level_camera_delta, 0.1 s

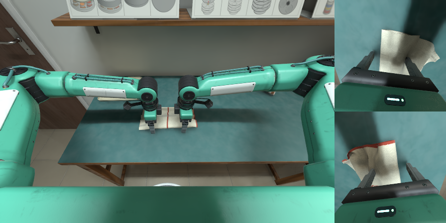R 75 480 336, 0 100 0, 2 0 -100, 92. L -69 486 333, 1 100 -1, -3 1 100, 92. Base. Head 0 50. Camera 1287, 0 77 64, 100 0 0

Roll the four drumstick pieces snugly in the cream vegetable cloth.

R501500500499499500499 L500498502502500500500 B500500500 E500499
